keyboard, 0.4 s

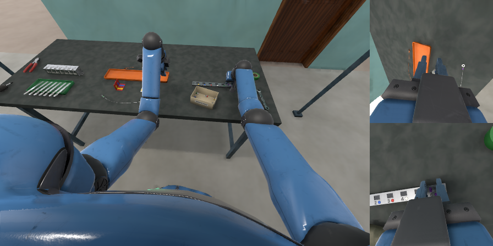R 294 586 701, 5 83 56, 100 0 -8, 26. L -118 474 654, 5 90 43, -14 44 -89, 26. Camera 616, 0 84 54, 100 0 0

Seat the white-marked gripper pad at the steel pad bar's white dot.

R> a15 r21 s8 k2 q5 l5 x1
